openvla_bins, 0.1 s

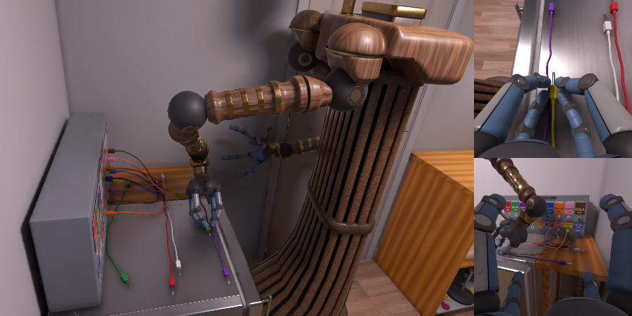R 1 -34 1511, -82 1 -57, -54 31 78, 195, tips 0 -110 179, 109 0 179, 0 109 179, -109 0 179. L -106 238 1241, 15 95 -28, -47 -18 -87, 20, tips 0 18 179, 19 0 179, 2 -21 179, -21 2 179. Base. Camera 810, 10 -89 -45

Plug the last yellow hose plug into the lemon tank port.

128 128 128 128 128 128 255 128 128 128 128 128 128 128 128 128 128 128 128 128 128 128 128 128 128 10 128 123 127 122 128 126 128 134 126 134 128 126 128 128 128
